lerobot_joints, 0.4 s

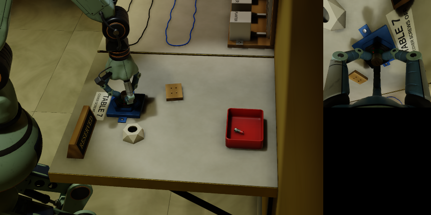R joints 6 4 132 2 33 -107, 316 -34 39, 0 0 -100, -17 98 0, 26, tips 0 -22 132, 18 10 132, -19 10 132. Torso joints 164. Base. Camera 216 -1273 1037, 13 75 -65, 98 -21 -6
{"j1.pos": 5.7, "j2.pos": 4.4, "j3.pos": 131.8, "j4.pos": 1.5, "j5.pos": 32.8, "j6.pos": -106.9, "grip.pos": 19, "thumb_x.pos": 0.0, "thumb_y.pos": -21.7, "thumb_z.pos": 132.2, "index_x.pos": 18.4, "index_y.pos": 9.6, "index_z.pos": 131.8, "middle_x.pos": -18.5, "middle_y.pos": 10.3, "middle_z.pos": 132.0, "t1.pos": 164.1, "forward.pos": 0.0, "left.pos": 0.0, "turn_left.pos": 0.0}

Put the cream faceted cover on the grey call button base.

{"j1.pos": 5.7, "j2.pos": 4.1, "j3.pos": 131.7, "j4.pos": 1.5, "j5.pos": 33.1, "j6.pos": -106.9, "grip.pos": 25, "thumb_x.pos": 0.0, "thumb_y.pos": -25.7, "thumb_z.pos": 132.2, "index_x.pos": 22.7, "index_y.pos": 13.0, "index_z.pos": 132.8, "middle_x.pos": -23.3, "middle_y.pos": 13.5, "middle_z.pos": 132.0, "t1.pos": 164.1, "forward.pos": -0.1, "left.pos": 0.1, "turn_left.pos": 0.0}
